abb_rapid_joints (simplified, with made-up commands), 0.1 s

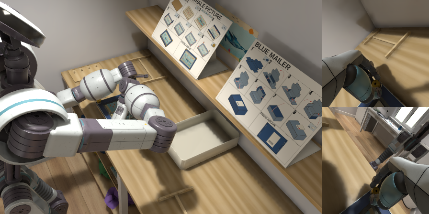R joints 78 8 -98 87 96 -101 -127, 449 104 55, 0 0 -100, -87 -50 0, 18, tips 22 38 154, 34 75 155, 9 77 155. L joints 26 20 -8 100 -14 -99 67, 651 391 56, 0 0 -100, -41 -91 0, 19, tips 22 -38 153, 34 -77 155, 9 -77 154. Torso joints 548. Base. Camera -25 -972 1342, 40 61 -68, 86 -51 5
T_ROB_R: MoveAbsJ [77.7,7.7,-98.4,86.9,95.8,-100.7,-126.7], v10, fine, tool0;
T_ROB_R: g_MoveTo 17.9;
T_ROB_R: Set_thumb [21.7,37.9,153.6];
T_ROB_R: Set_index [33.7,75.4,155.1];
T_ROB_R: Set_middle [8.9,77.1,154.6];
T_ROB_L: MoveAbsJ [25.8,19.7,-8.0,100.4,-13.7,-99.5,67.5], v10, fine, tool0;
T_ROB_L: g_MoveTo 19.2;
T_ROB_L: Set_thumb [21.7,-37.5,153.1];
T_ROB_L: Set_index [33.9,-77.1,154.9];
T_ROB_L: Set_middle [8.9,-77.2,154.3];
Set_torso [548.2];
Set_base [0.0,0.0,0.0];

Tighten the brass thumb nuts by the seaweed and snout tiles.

T_ROB_R: MoveAbsJ [77.7,7.7,-98.4,86.9,95.8,-100.7,-126.6], v10, fine, tool0;
T_ROB_R: g_MoveTo 0.3;
T_ROB_R: Set_thumb [23.7,57.9,146.6];
T_ROB_R: Set_index [31.7,65.4,151.1];
T_ROB_R: Set_middle [8.9,69.1,150.6];
T_ROB_L: g_MoveTo 5.6;
T_ROB_L: Set_thumb [22.7,-53.6,149.1];
T_ROB_L: Set_index [32.9,-70.1,153.0];
T_ROB_L: Set_middle [8.9,-72.3,152.3];
Set_base [0.1,-0.1,0.0];
